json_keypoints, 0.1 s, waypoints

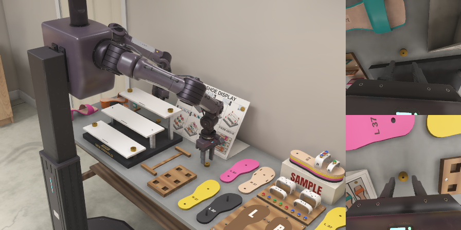R 431 -386 36, 0 0 -100, -100 5 0, 42. L 540 83 91, -15 3 -99, -22 -98 0, 42. Base. Camera -745 -1402 1106, 60 64 -48, 73 -68 1
{"right": {"points": [431.1, -385.8, 155.5, 462.1, -387.4, 35.5, 399.8, -384.2, 35.6]}, "left": {"points": [557.6, 79.1, 209.7, 533.2, 52.3, 91.1, 546.9, 113.1, 90.9]}, "base": [0.0, 0.0, 0.000]}

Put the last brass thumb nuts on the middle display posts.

{"right": {"points": [431.1, -385.6, 154.9, 461.7, -387.3, 34.8, 399.5, -383.6, 35.1]}, "left": {"points": [557.5, 78.7, 158.9, 533.8, 51.8, 40.2, 547.8, 112.5, 40.0]}, "base": [0.2, 0.5, 0.000]}
